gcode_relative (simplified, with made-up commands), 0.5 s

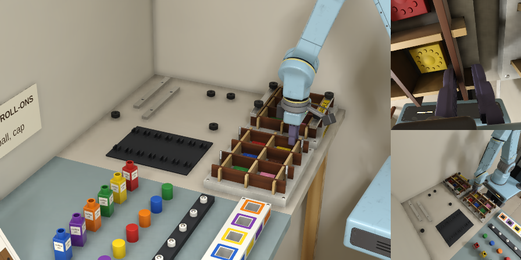R 396 20 53, 0 0 -100, 13 -99 0, 18. Camera -123 1366 855, 45 -75 -48, -86 -52 1

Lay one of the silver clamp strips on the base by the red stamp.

G91 G1 X59.9 Y-7.0 Z55.2 A-0.2 B-3.6 C12.0 S18.0
